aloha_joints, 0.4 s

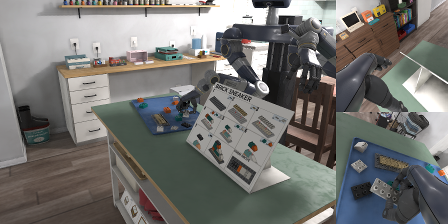R joints -81 47 84 109 -63 -68 29, 474 -166 47, 12 1 -99, 70 -71 7, 15, tips 17 25 107, 18 67 108, 6 44 67, -10 40 60, -21 40 54. L joints 75 87 -49 117 61 -108 86, 440 369 316, 34 -17 -93, -56 -83 -5, 96, tips 15 12 123, 21 -106 124, 4 -106 125, -13 -107 122, -28 -104 102. Torso joints 530. Base. Camera 1365 814 569, -58 -73 -36, -78 62 -1
[1.316, 1.511, -0.859, 2.036, 1.072, -1.884, 1.509, 1.00, 0.015, 0.012, 0.123, 0.021, -0.106, 0.124, 0.004, -0.106, 0.125, -0.013, -0.107, 0.122, -0.028, -0.104, 0.102, -1.406, 0.815, 1.464, 1.894, -1.104, -1.184, 0.500, 0.16, 0.017, 0.025, 0.107, 0.018, 0.067, 0.108, 0.006, 0.044, 0.067, -0.010, 0.040, 0.060, -0.021, 0.040, 0.054, 0.530, 0.000, 0.000, 0.000]

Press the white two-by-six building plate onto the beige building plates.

[1.316, 1.511, -0.859, 2.036, 1.073, -1.884, 1.508, 1.00, 0.015, 0.012, 0.123, 0.021, -0.106, 0.124, 0.004, -0.106, 0.125, -0.013, -0.107, 0.122, -0.028, -0.104, 0.102, -0.932, 0.831, 1.298, 1.712, -0.749, -1.152, -0.074, 0.00, 0.018, 0.034, 0.103, 0.019, 0.057, 0.104, 0.006, 0.044, 0.063, -0.010, 0.041, 0.057, -0.021, 0.041, 0.052, 0.530, 0.000, 0.000, 0.000]
